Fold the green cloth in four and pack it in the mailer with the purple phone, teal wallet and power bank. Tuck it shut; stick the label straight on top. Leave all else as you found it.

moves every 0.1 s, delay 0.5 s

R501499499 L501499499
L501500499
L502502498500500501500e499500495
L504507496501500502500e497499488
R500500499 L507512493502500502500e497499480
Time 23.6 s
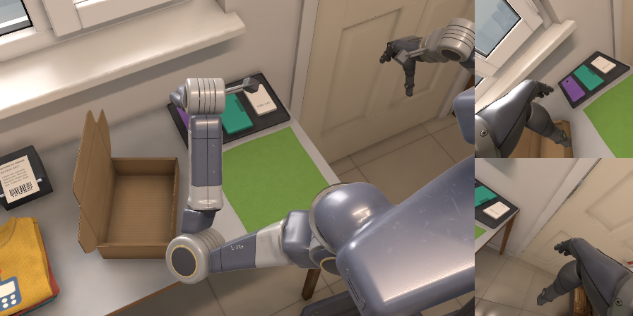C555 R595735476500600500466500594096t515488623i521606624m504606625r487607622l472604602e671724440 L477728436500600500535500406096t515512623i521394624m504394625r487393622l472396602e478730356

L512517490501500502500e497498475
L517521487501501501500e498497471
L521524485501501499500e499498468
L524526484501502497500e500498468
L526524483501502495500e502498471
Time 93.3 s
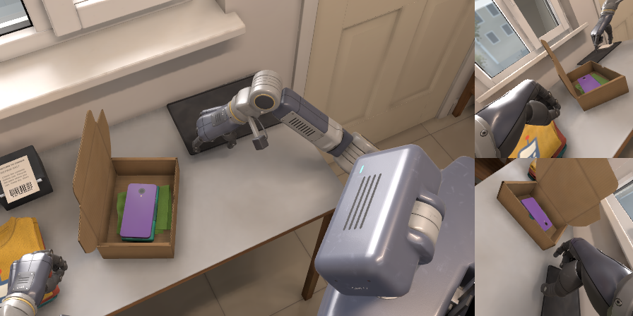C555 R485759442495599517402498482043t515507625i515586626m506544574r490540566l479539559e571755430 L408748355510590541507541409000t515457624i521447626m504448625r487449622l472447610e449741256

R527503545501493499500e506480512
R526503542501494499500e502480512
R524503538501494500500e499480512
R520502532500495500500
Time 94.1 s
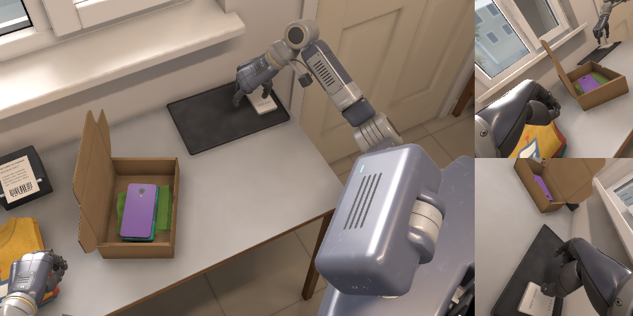C555 R508762482492599515407498462044t515507625i515587626m506544574r490540566l478539560e580745437 L408748355510590541507541409000t515457624i521447626m504448625r487449622l472447610e449741256

hold
hold
hold
R501500499
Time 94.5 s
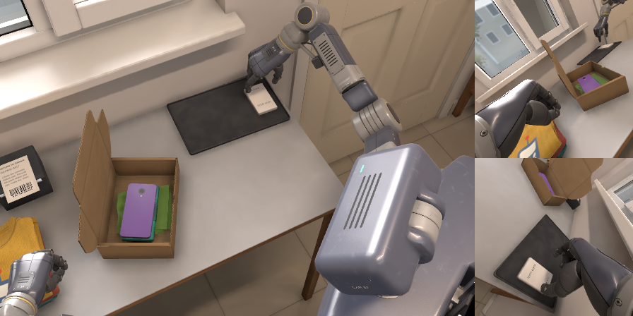C555 R515763494491598514410498456044t515507625i515587626m506544574r490540566l478539560e578737441 L408748356510590541507541409000t515457624i521447626m504448625r487449622l472447610e449741256

hold
R500500498
hold
hold
hold
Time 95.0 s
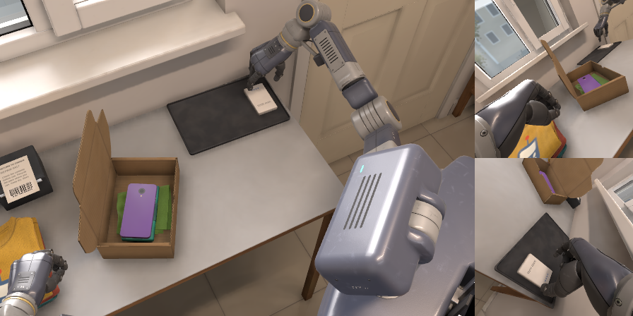C555 R515763496491598515410498456044t515507625i515587626m506544574r490540566l478539560e578737441 L408748355510590541507541409000t515457624i521447626m504448625r487449622l472447610e449741256

R499508501
R497516502500501500500
R497521502500502500500
R497521502500502500500
R498519501
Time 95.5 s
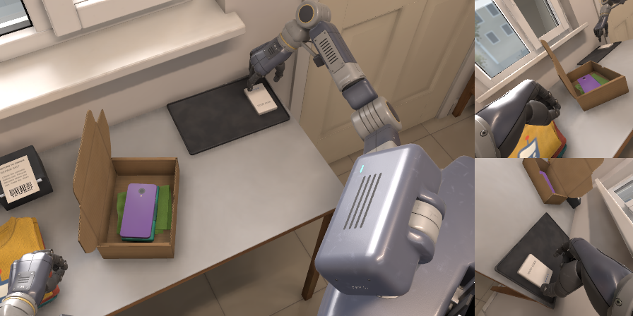C555 R515763496491598515410498456044t515507625i515587626m506544574r490540566l478539560e578737441 L408748355510590541507541409000t515457624i521447626m504448625r487449622l472447610e449741256

R499515500
R500514499500501500500
R500513499
R501510499
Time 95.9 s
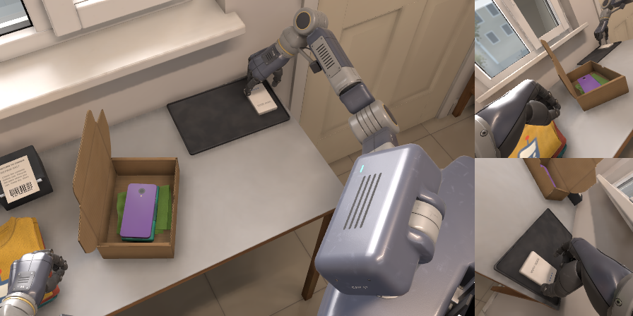C555 R514771497491598515409498458044t515507625i515587626m506544574r490540566l478539560e577739440 L408748355510590541507541409000t515457624i521447626m504448625r487449622l472447610e449741256

R501507499
hold
hold
hold
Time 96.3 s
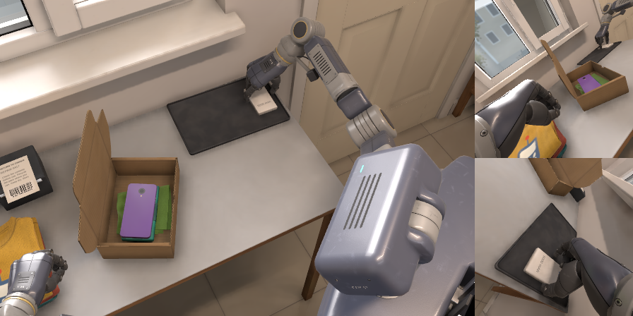C555 R513778497492599515409498459044t515507625i515587626m506544574r490540566l478539560e576742439 L408748355510590541507541409000t515457624i521447626m504448625r487449622l472447610e449741256

Rt501505500i500496500
Rt500505500
Ri500496500
Ri500496500
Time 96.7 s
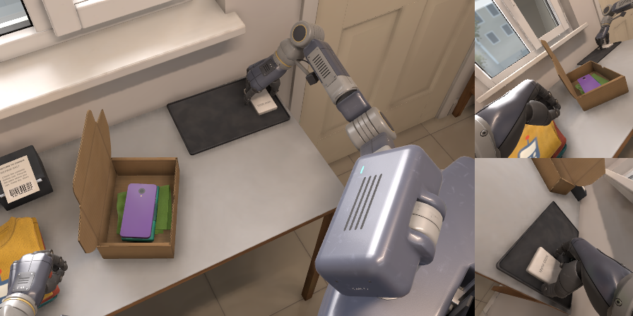C555 R513780497492598515409499459044t515507624i515587626m506544574r490540566l478539560e576743438 L408748355510590541507541409000t515457624i521447626m504448625r487449622l472447610e449741256

Rt501504500i500496500
Rt501500500i500495500
Ri500500499
Rt501508500i501493499m500500499r500500499l500500499
Rt501518499i501485498m500500497r500500497l501500497
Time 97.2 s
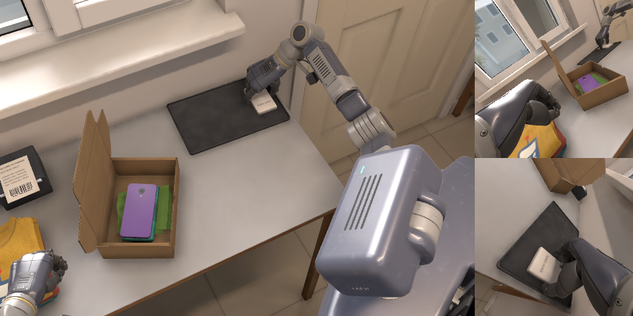C555 R514780497492598516409499459041t514508624i515583626m506544574r490540566l478539560e576743438 L408748355510590541507541409000t515457624i521447626m504448625r487449622l472447610e449741257

Rt502524497i502479497
Rt502524497m500500497r500500497
Rt502525497i502480497m500500497r500500497l501501497
Rm500500497
Rm500500497r500500497
Rm500500497r500500497l500500498
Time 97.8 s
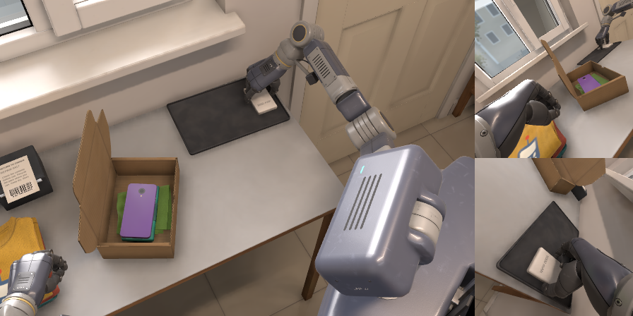C555 R514780497492598516409499459038t514509624i515579625m506544573r490540565l478539559e576743438 L408748355510590541507541409000t515457624i521447626m504448625r487449622l472447610e449741257

R500499499
R500492499m500500497r500501497l500500498
R501481499e503492504
R502471497e505489505
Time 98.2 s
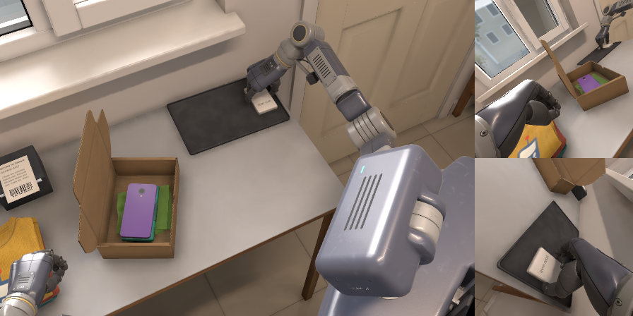C555 R514780497492598516409499459037t514510624i516579625m506544569r490540561l479540555e576743438 L408748355510590541507541409000t515457624i521447626m504448625r487449622l472447610e449741257

R500466490i501478496m500501498r499501499l500501499e505492503
R494465480500502501500
R486472469500504500500
R479483459500505500500r500502499l500501499
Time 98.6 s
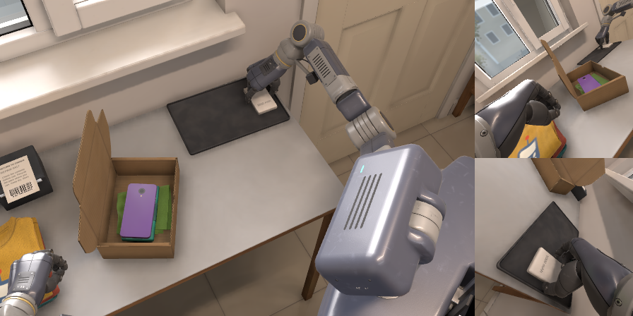C555 R513779497492599515409499459036t514510624i516579625m506544566r490540558l479540553e576743438 L408748356510590541507541409000t515457624i521447626m504448625r487449622l472447610e449741256

R474491453500506500500
R473494452500506500500e498517490
R472494453500506500500e496513492
R472494453499507501500e492512493
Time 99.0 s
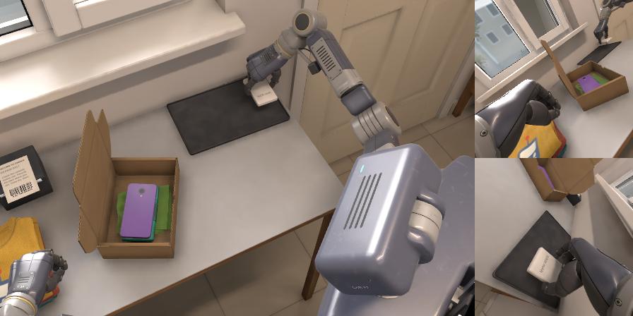C555 R512766493491598515408498460037t514510624i514579625m506545563r490541557l478541552e579740439 L408748355510590541507541409000t515457624i521447626m504448625r487449622l472447610e449741256

R472495452499507501500e489510494
R473495453500506500500
R473494453500506500500
R473494453499506500500
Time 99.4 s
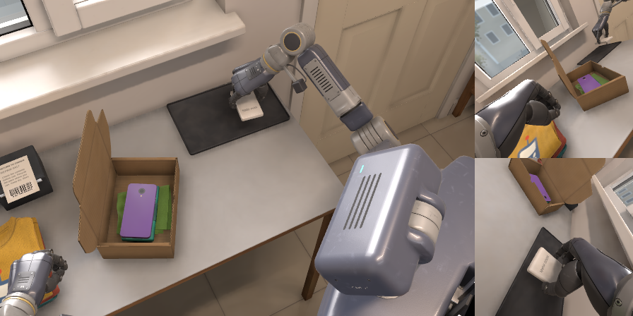C555 R502760474493598517405499468037t515510624i514579625m506545563r490543556l478542551e579748435 L408748355510590541507541409000t515457624i521447626m504448625r487449622l472447610e449741256

R473495453500506500500
R473495453500507501500
R473495453500507501500e471495501
R473495453500506500500e467491502
